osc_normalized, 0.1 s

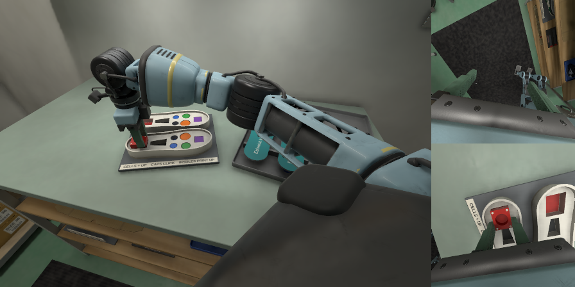R 636 -159 58, -1 0 -100, 81 -58 -1, 35. L 359 480 320, 0 0 -100, 0 -100 0, 110. Base. Head -41 44. Camera 186 -54 425, 54 -48 -69, -66 -75 0

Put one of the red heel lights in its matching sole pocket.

[-0.001, 0.003, -0.005, 0.000, 0.000, 0.000, 0.45, 0.000, 0.000, 0.000, 0.000, 0.000, 0.000, -1.00, 0.000, 0.000, 0.000, 0.000, 0.000]
